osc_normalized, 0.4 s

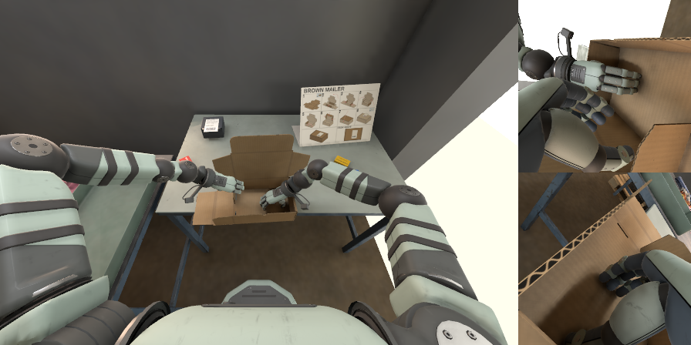R 462 -58 794, 0 1 -100, -10 99 1, 62, tips 14 0 104, 18 75 105, 4 74 105, -11 77 102. L 485 102 893, 38 -18 -91, 24 97 -9, 37, tips 12 -15 105, 17 -64 106, 3 -64 105, -11 -64 102. Base. Head 0 52. Camera 125 1 1464, 62 0 -79, 0 -100 0

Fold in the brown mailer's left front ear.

[0.000, 0.000, 0.000, 0.000, 0.000, 0.000, -0.48, -0.001, -0.006, -0.003, 0.005, 0.008, -0.001, 0.000, 0.000, 0.000, 0.000, 0.000, 0.000, 0.010, 0.006, -0.003, 0.000, 0.000, 0.000, 0.09, 0.000, 0.000, 0.000, 0.000, 0.000, 0.000, 0.000, 0.000, 0.000, 0.000, 0.000, 0.000, 0.000, 0.000, 0.000, 0.000, 0.000]
